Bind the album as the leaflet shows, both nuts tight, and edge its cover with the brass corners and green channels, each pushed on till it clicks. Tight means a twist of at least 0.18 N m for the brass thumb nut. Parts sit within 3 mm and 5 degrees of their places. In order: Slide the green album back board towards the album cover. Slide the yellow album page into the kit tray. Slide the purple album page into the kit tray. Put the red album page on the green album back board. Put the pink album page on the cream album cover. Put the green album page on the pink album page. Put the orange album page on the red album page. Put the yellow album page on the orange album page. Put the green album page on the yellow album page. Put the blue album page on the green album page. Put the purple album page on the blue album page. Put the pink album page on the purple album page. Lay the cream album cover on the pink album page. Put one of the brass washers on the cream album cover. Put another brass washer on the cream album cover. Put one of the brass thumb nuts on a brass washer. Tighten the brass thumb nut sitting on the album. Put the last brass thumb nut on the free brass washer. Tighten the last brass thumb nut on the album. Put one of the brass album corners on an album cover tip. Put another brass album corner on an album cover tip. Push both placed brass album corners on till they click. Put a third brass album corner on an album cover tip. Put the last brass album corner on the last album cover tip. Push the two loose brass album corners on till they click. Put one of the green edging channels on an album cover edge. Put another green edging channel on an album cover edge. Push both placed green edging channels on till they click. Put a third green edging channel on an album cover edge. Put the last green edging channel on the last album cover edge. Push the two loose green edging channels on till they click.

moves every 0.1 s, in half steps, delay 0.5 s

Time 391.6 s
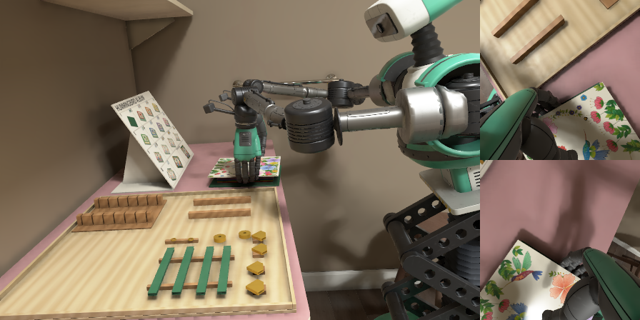C515 R502579575485577438512564576070t515504624i521589626m504589625r487590622l473590609e588540609 L498581540499576565505435576070t515496624i522411625m504411626r487410621l472408608e534535451

hold
R503498511 L500498487
R505498523e510490507 L499498477
R506494529 L499494470
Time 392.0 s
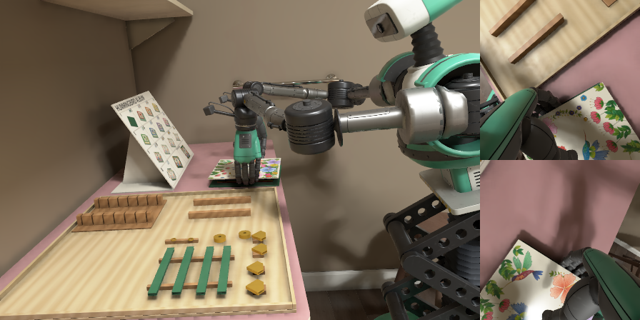C515 R501581575485577438512564576070t515504624i521590625m504589625r487590622l473590609e588541608 L497583540499576565505435576070t515496624i521411625m504411626r487410621l472408608e534536451

R504484526i501500500 L498484472
R504458520 L498460479
R502438513 L500438487
R501452504 L499452496
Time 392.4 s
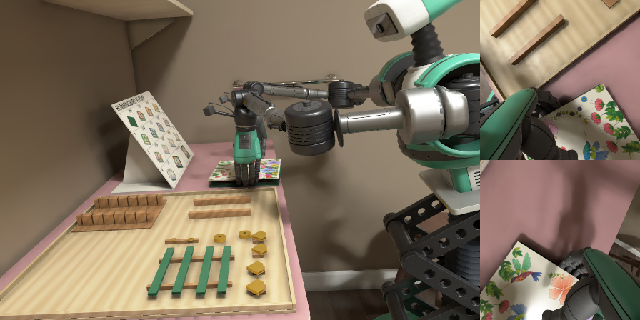C515 R502581578485577438512564576070t515504624i520589625m504589625r487590622l473590609e589540609 L497583537499576565505435576070t515496624i521411625m504411626r487410621l472408608e533537448

R500482500
hold
L500500500
hold
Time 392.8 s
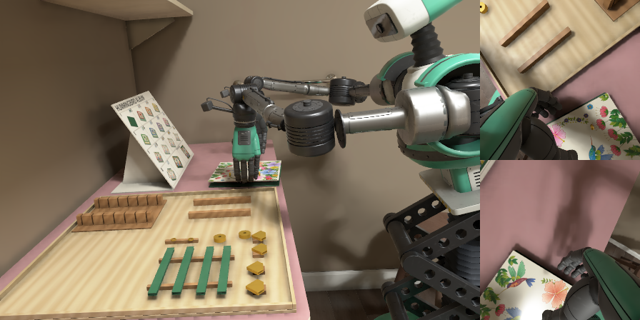C515 R503573582484577438512564576070t515504624i521589625m504589625r487590622l473590609e590537610 L497575533499576565505435576070t515496624i521411625m504411626r487410621l472408608e532534444

hold
B502503497
B509513487
B517525475
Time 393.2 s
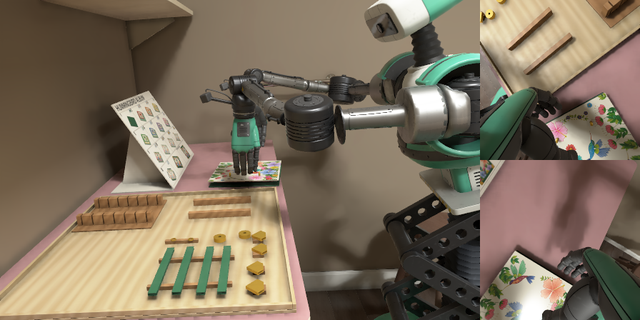C515 R502571582485577438512564576070t515504624i521589625m504589625r487590622l473590609e589537610 L496573533499576565505435576070t515496624i521411625m504411626r487410621l472408608e532533444

B524534466
B526538463
B525536464
B519527471
B511515484
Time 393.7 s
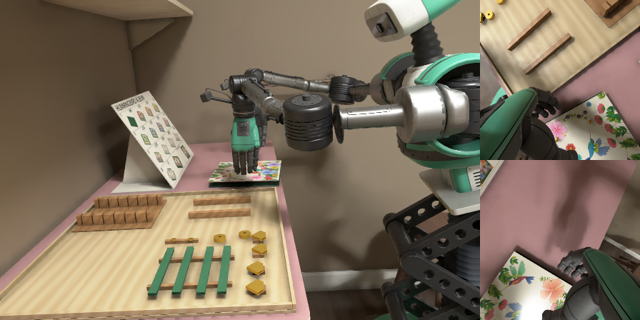C515 R503571583483576438514564575070t515504624i521589625m504589625r487590622l473590609e590537607 L496573534500576565508435576070t515496624i521411625m504411626r487410621l472408608e526533444

hold
hold
hold
hold
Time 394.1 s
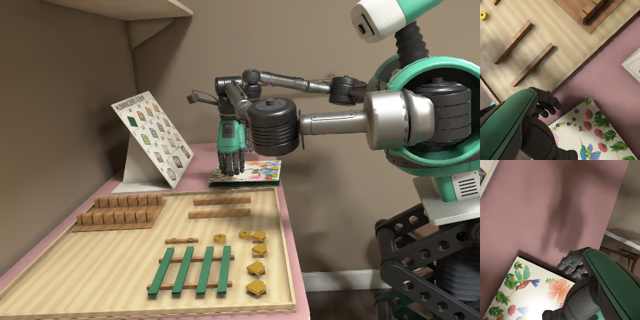C515 R499571582477577440522564574070t515504624i521589625m504589625r487590622l473590609e589537598 L487573534508576565515435574070t515496624i521411625m504411626r487410621l472408608e510533442

hold
Lt500501500i500499500m500501499
R502498501 Lt500505500i498495500m501516495r500509499l500502501
Lt500510500i496489500m501532481r501528490l503522502
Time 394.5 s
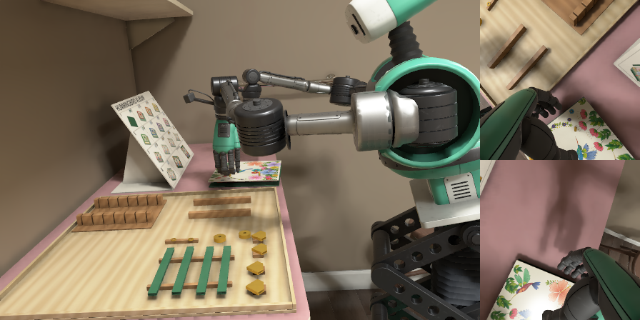C515 R500571584476577441523564573070t515504624i521589625m504589625r487590622l473590609e589537598 L486573535509576565516435574070t515496624i521411625m504411626r487410621l472408608e509533443

Lt500514499i495487499m502541459r502545467l506546488
Lt500512498i496490498m502529456r503539454l507550461
Lr502520460l504529453
Ll500506465
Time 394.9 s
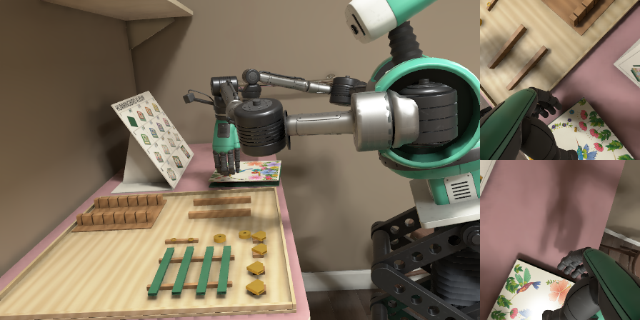C515 R499571583476577441523564573070t515504624i521589625m504589625r487590622l473590609e589537598 L486573535509576565516435574070t515496624i521410625m504412625r487410621l472408608e509533442

Li500497499m500500497r500501494
Lr500500498l500498496
Lr500500498l501500498
Ll501500499
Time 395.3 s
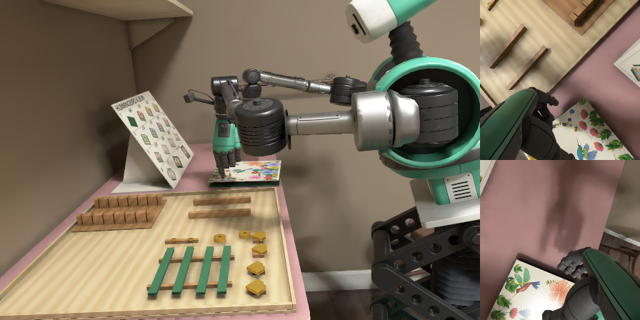C515 R499571583476577441523564573070t515504624i521589625m504589625r487590622l473590609e589537598 L486573535509576565516435574070t515510624i516396624m506454587r489455590l478455596e509533442

Lr500500498
L500498494499502502500t500491502i500503501r500500498
L490498465494514506500t500485502i500508502
L479496435490526512500t501484500i500512501
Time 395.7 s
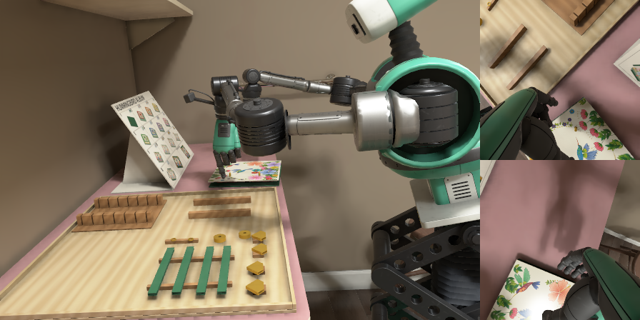C515 R499571583476577441523564573070t515504624i521589625m504589625r487590622l473590609e589537598 L486573535509576565516435574071t515513623i515395624m506457575r490460569l479461561e509533442

L473494420488532513500t500487494i500510500
L471494418488534513500t500489487i500506498
L473492418488534513500t501490484i500507490e495484436
L475492419487532515500t501491488i500511483e498482432
L475490419487532515500t501489493i501511484
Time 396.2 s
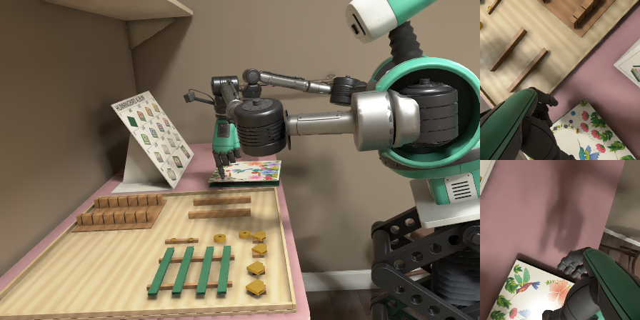C515 R499571583476577441523564573070t515504624i521589625m504589625r487590622l473590609e589537598 L485573530510578562523438575057t515502624i515402626m506457575r490460567l479461560e507533437

L475492419485532514500t501490498i501510491
L473492420485532514500t501489499i501510497
L475494421488534513500t501493500i502511500
L475496419488534513500t500500499i501504498m500500499r500500498l500500499e515490431
